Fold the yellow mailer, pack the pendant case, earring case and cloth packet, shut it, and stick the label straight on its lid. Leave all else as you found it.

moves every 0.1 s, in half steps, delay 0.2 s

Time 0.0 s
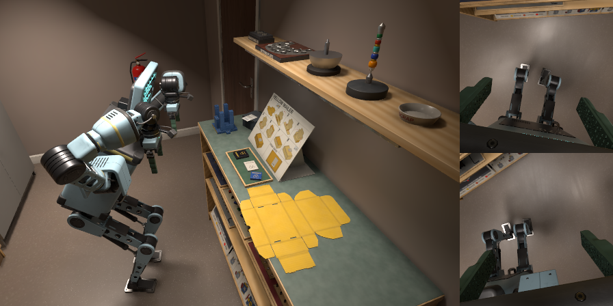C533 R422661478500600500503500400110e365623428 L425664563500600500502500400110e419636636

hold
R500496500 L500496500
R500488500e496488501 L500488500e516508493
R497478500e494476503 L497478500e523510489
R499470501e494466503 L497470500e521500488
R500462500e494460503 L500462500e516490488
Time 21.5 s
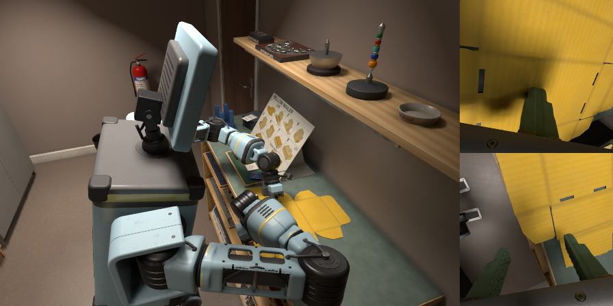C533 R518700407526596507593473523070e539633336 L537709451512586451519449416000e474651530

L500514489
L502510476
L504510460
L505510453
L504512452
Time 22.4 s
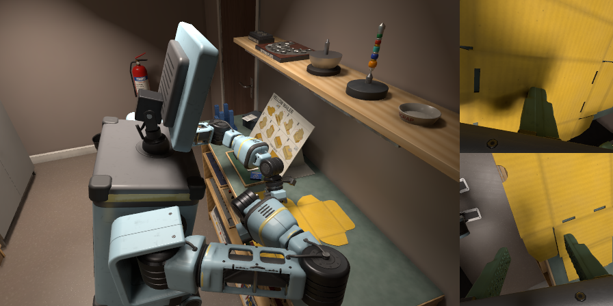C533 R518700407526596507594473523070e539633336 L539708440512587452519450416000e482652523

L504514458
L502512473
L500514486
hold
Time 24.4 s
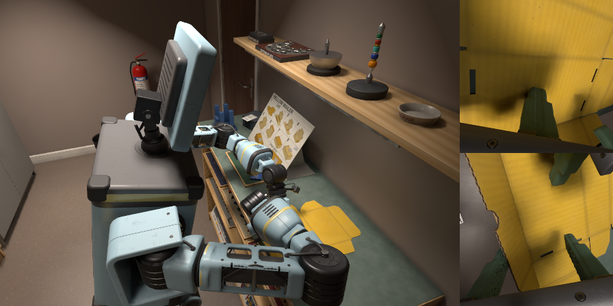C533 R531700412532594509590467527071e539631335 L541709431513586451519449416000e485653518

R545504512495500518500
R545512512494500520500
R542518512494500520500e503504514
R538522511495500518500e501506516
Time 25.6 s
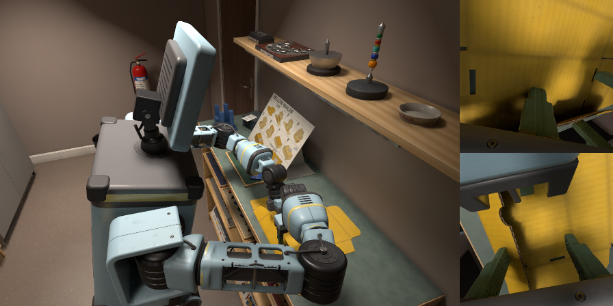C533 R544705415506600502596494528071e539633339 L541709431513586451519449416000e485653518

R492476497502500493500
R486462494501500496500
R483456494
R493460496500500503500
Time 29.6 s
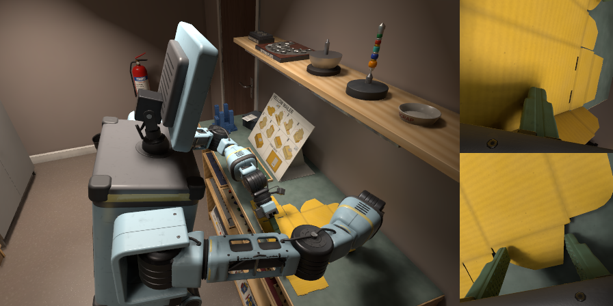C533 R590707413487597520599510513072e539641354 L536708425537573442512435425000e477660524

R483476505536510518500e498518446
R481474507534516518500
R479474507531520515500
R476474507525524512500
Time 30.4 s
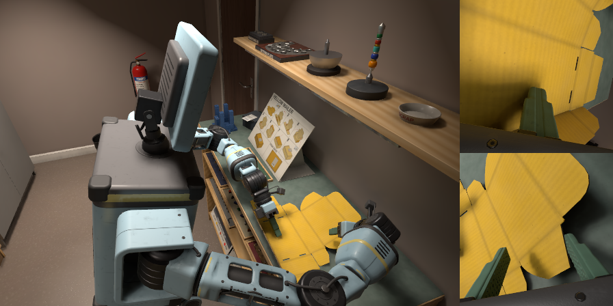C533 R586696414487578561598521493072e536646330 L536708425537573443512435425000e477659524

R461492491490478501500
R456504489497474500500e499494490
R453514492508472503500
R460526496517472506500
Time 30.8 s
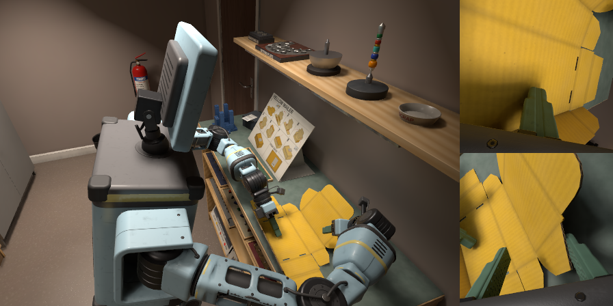C533 R577692412481579558598521504070e535644324 L536708425537573442512435425000e477659524

R467532501524472510500
R474538505527482510500
R480536508527494510500
R484510504522500509500
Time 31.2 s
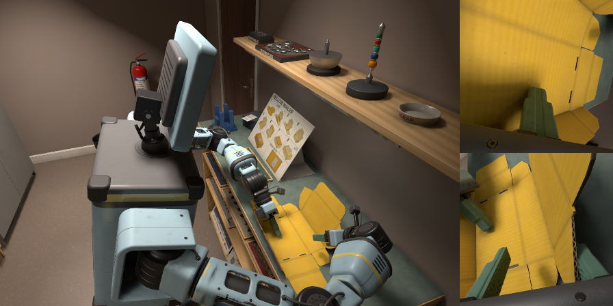C533 R570698412467569564594524524070e534650323 L536708425537573443512435425000e477659524

R484482501517502506500
R482468498513502502500
R476466495511502500500
R472468491510502499500e487492457
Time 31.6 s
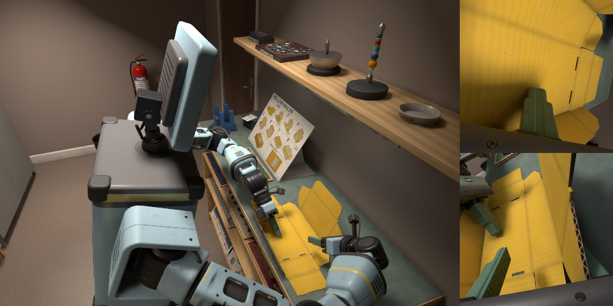C533 R566698413464557574593524527070e530657321 L536708425537573443512435425000e477659524

R468476489509500497500
R466482488507500496500
R468488489504500496500
R479496493
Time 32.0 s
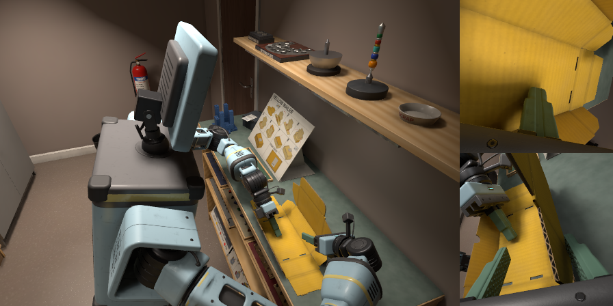C533 R559691411467552579594519528070e526656310 L536708425537573443512435425000e477659524

R494500497
hold
hold
hold
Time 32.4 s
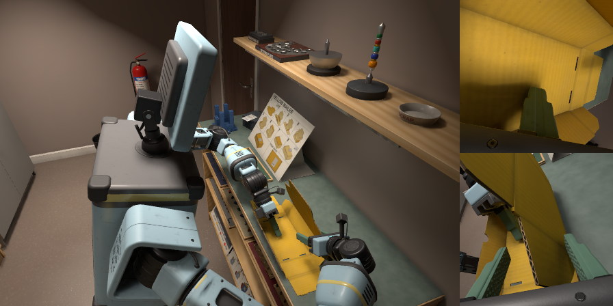C533 R556690410467552579594517528070e525656307 L536708425537573443512435425000e477659524

R514506503501500496460
R527508505502502490460
R531508506502502487460
R531508506503502489460
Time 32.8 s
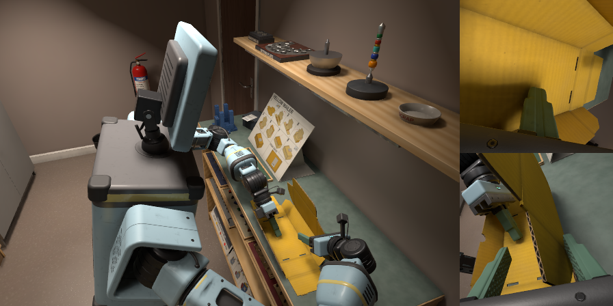C533 R558690410469552580595515528061e525656308 L536708425537573443512435425000e477659524

R520508503502502493461
hold
R501506499
hold
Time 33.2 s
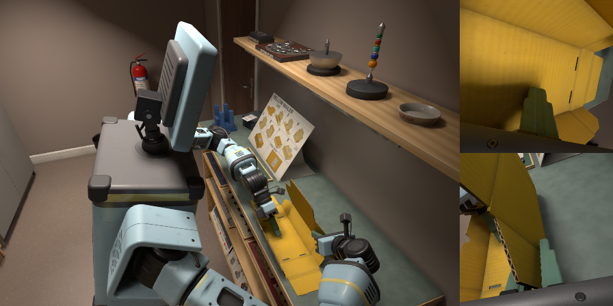C533 R563690412474552581596506526007e526657310 L536708425537573443512435425000e477659524

hold
hold
R480510494499498501504
R463510491e488496473
R455516488497498503500e485496470
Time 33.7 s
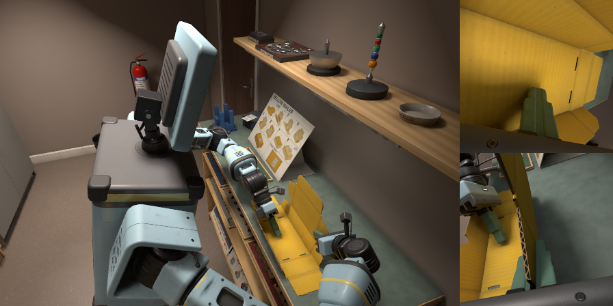C533 R562690411475552582596505526002e525657308 L536708425537573442512435425000e477659524

R455522488497498503500e482502473
R458530488499498501500e479506476
R465536489499498499500
R469540491499500499500
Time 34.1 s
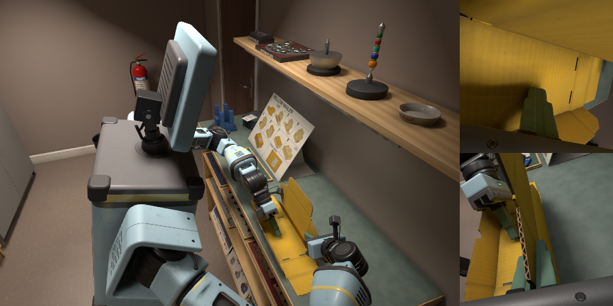C533 R554690409476552582596503526002e522656303 L536708425538573443512435425000e477660524

R476540492500500497500
R487530496
R493524498497500503500
hold
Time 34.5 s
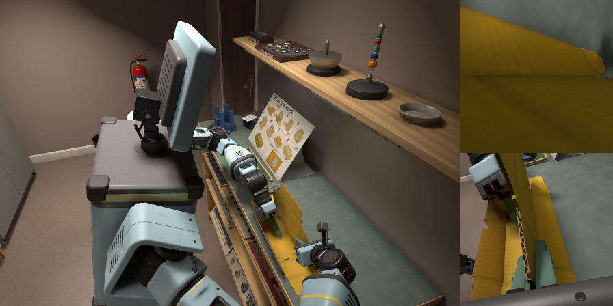C533 R548694407478552583596498527003e518657298 L536708425538573443512435425000e477659523

R496522499
R497520500496498504527
R507514502496498510500
R523496506495500518500
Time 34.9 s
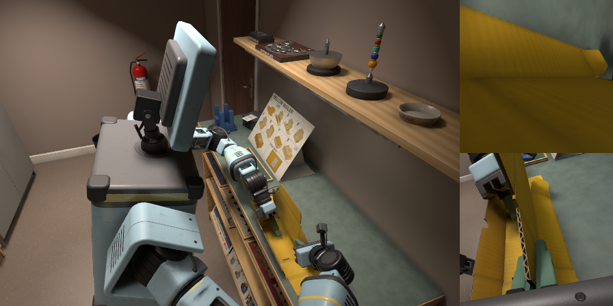C533 R547696407478553582596499527010e518658298 L536708425538572442512435425000e477660524

R537480509494500523500
R539476509494500523500
R544476505494500523500
R551478495492500524500
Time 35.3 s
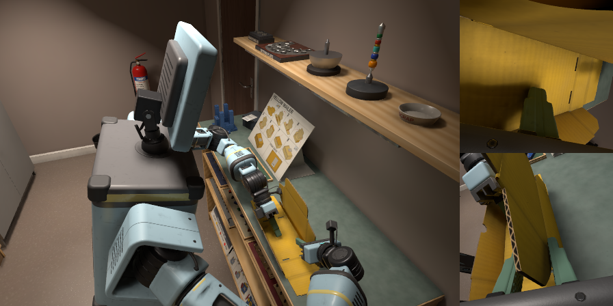C533 R552694408471552580596512527030e521658302 L536708425538573443512435425000e477659524

R553480483490498515500
R551482470486498500500e521466513
R549480456478498480500
R549476442472496463500
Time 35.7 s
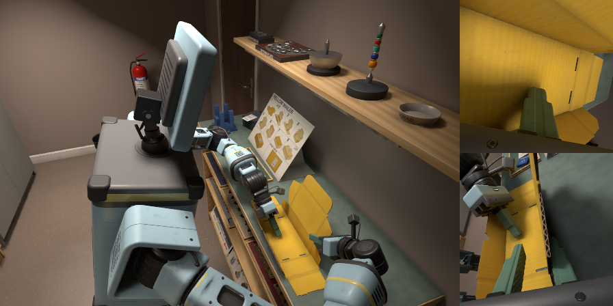C533 R562688406464553576593526526030e527655310 L536708425538573443512435425000e477659523

R545476440474494458500
R539484448477494464500
R527490468483498477500
R513496488
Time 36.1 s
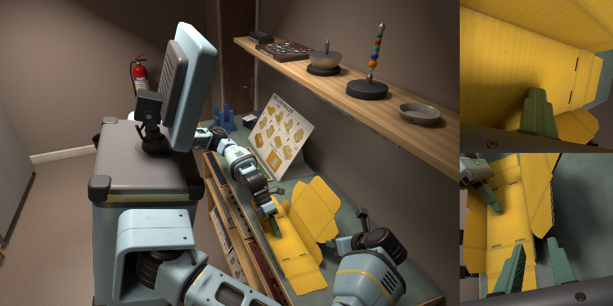C533 R573682393480576562596504527030e528643306 L536708425538573443512435425000e477660524

R506502497499500499500
hold
hold
hold
hold
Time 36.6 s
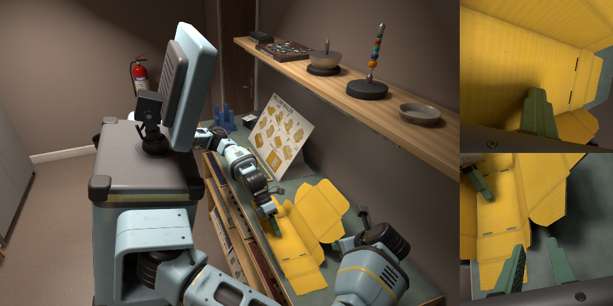C533 R574681391483579559596500527030e528642305 L536708425538573443512435425000e477660524

R504508501
hold
R503506500
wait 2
R507536502492512500470 L499534504
R510572502482526498500e497506500 L499530504
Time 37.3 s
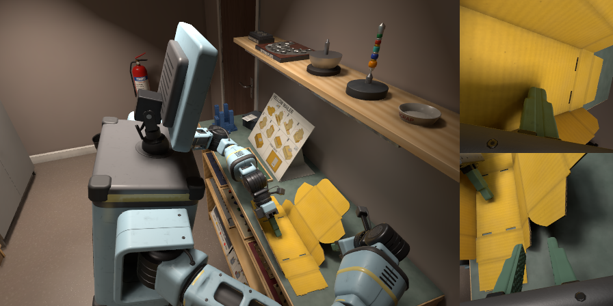C533 R574682391483579559596500527030e528642305 L536708425538573443512435425000e477660524

R511592500476534498500e500508503
R511592500476536498500e504510510
R507578504480528500500 L497528506
R505548509487518498500
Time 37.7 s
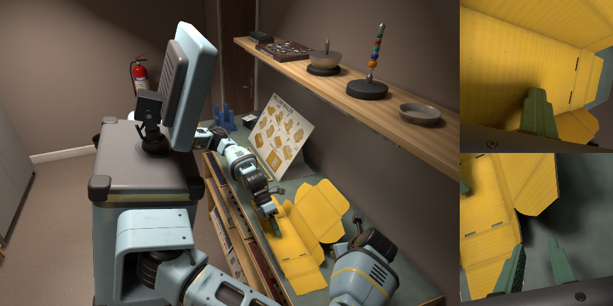C533 R576694391494585552599501511030e528643306 L536708425537573443512435425000e477659523

R495530518
R488520528500504500500
R487512532503502500500
R484510529504500499500
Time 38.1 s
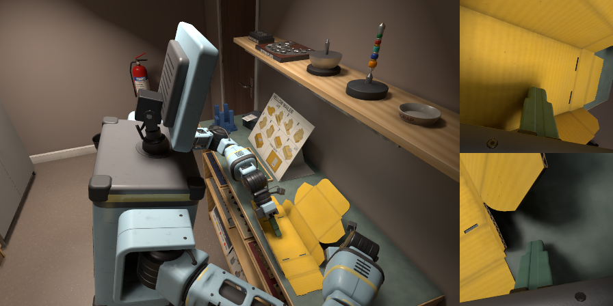C533 R575707394501590543600501495000e529646310 L536708425537573443512435425000e477659524

R476506518
R469504505503500500500
R458502494508500500500
R449504491516500499500
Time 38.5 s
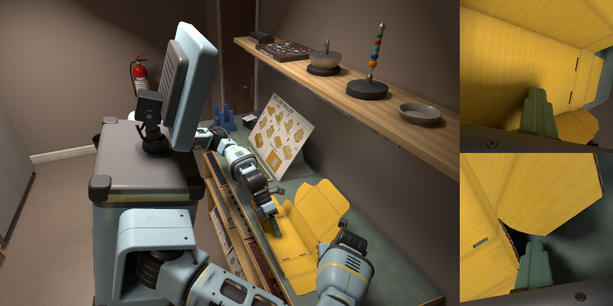C533 R570708399502589546600500495000e528648309 L536708425537573443512435425000e477659524

R449508493520500500500
R455510502523500500500
R460508513525504500500
R461504523524510499500e476510476
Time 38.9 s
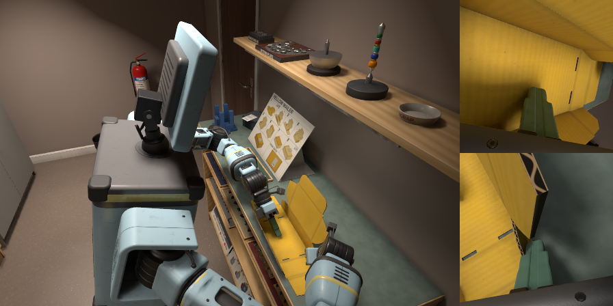C533 R560708398503582557600500494000e522650299 L536708425537573443512435425000e477659524

R470502529518514499500e489508488
R481502535513516499500
R491504539506516500500
R501500544503516500500
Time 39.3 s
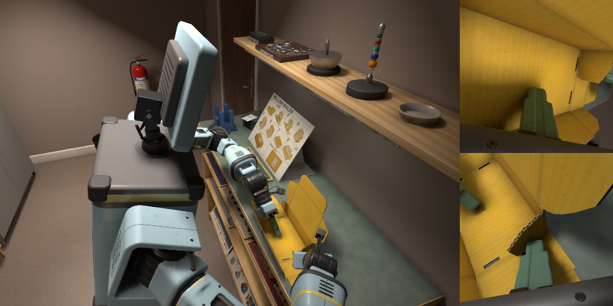C533 R553708402509573568599500487000e519652296 L536708425537573443512435425000e477659524

R509500541503512500500
R514502531500506500500
R500502500500496500500
R482502467500486500500
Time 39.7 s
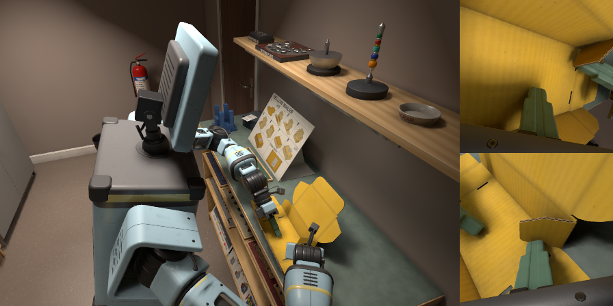C533 R553708411517570569597501476000e521656300 L536708425537573443512435425000e477660524

R483504450494472500500
R491504450492458500500
R497504445492450500500
R493504435490446501500
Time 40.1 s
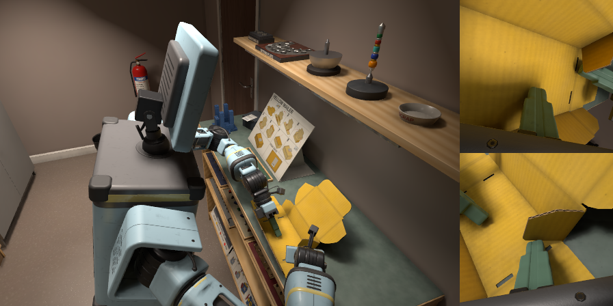C533 R550708405507573569600500491000e519652296 L536708425538573443512435425000e477660524

R483502422493456501500
R468500412497476500500
R451502417499490501500e446472438
R436502437
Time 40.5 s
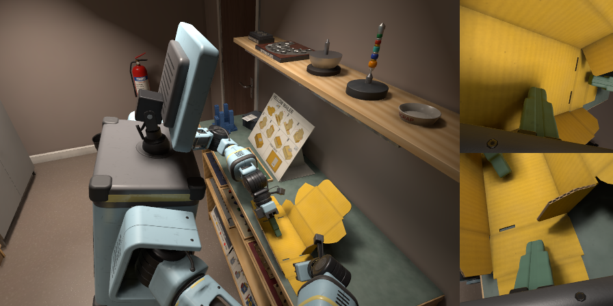C533 R548709391485576563598500522000e517650292 L536708425537573443512435425000e477660524

R433502462500500500500
R432504482
R443502505
R460502528
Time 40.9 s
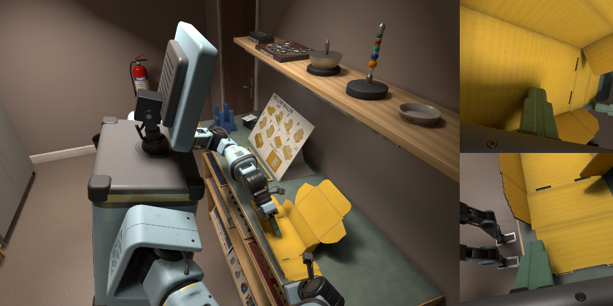C533 R535709377483576562597500526000e505644280 L536708425537573443512435425000e477659524

R477502545
R490502556
R505500551
R518500533
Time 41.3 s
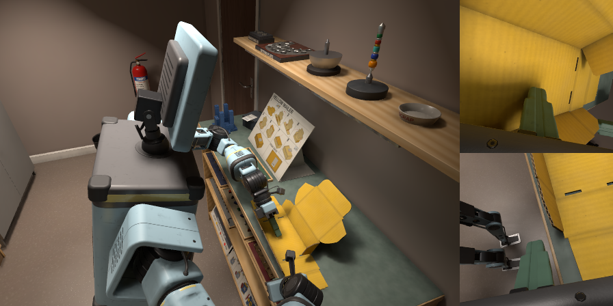C533 R525709383483576563597500526000e506646282 L536708425537573443512435425000e477659524

R527500516
R532502505e515498513
R538500505
R541500513
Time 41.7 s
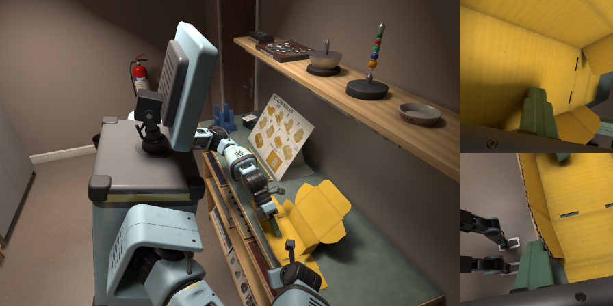C533 R528709390483576563597500526000e511648286 L536708425537573443512435425000e477659524

R538500525
R531502532
R522502537
R512502541
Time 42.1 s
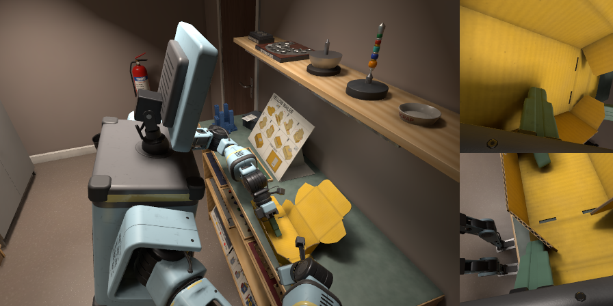C533 R535709392483576563597501526000e514649290 L536708425537573443512435425000e477659524

R501500544
R488500542
R480502536
R473502529
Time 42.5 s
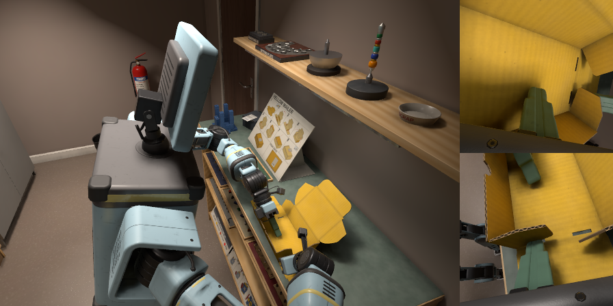C533 R538709401483576562597501526000e519651296 L536708425537573443512435425000e477659524

R474502519
R487502510
hold
hold
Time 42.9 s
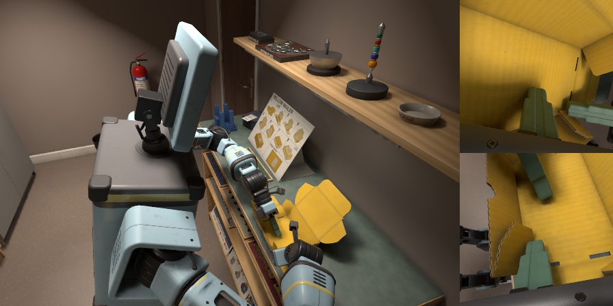C533 R533709407483576563597500526000e521653300 L536708425537573443512435425000e477659524

hold
hold
R500500500
hold
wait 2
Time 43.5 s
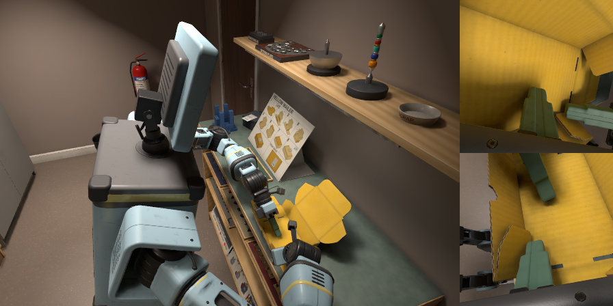C533 R532709407483576563597500526000e521653300 L536708425537573443512435425000e477659524

R524500488
R546498473499500501500e500486492
R552494456497500500500e495480483
R549488447496500499500
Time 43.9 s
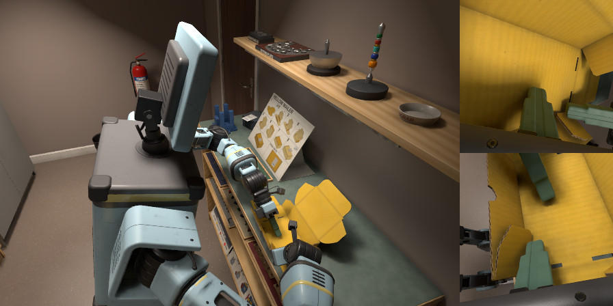C533 R535709405483576562597500526000e521652299 L536708425537573443512435425000e477660524

R541484450494502500500
R530486460494506503500 L499526504
R520478475491518511500 L499510501
R510468487485532520500 L499494501
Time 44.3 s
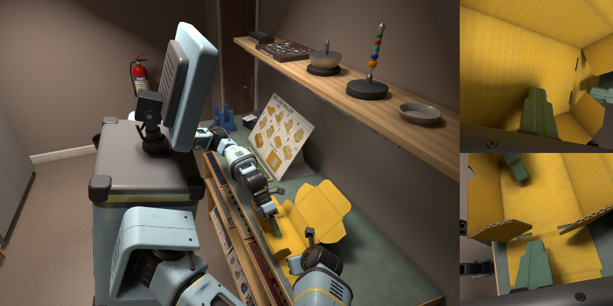C533 R545706395484578560597501525000e518648294 L536708425537573443512435425000e477659524

R503456497481544527500 L497480506507502502500
R499452501478552532500 L498472513510506496500
R497456506478554532500e517468514 L495470532521516490500
R497462511480554534500e519470517 L493472551533526485500
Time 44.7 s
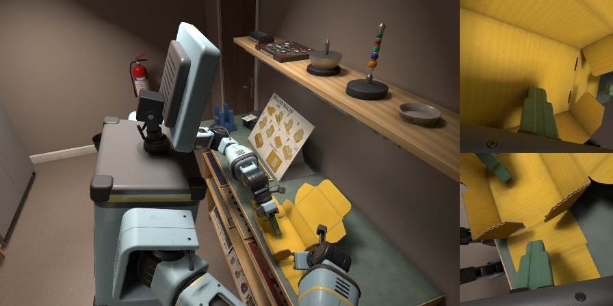C533 R547698392486583555598518497000e520643294 L536705426536576446512438422000e479656524

R495474524481556532500 L492470563539532479500
R491490539484558532500 L492468569544534477500e490434527
R488496548487558529500 L492464572547536477500e488432525
R486500552487560529500 L493464573546538478500e481440527
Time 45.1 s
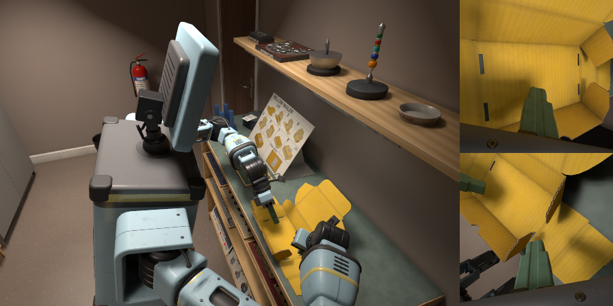C533 R546690396487587547581537454000e525638300 L534698438538583458488460409000e477643530

R486506555487560529500 L499478579540542481500e468454533
R488508556488556528500 L510486585531546484500e458460535
R486528552493542521500 L518506582519548493500e457468530
R488548548497526514500 L525516575508548500500
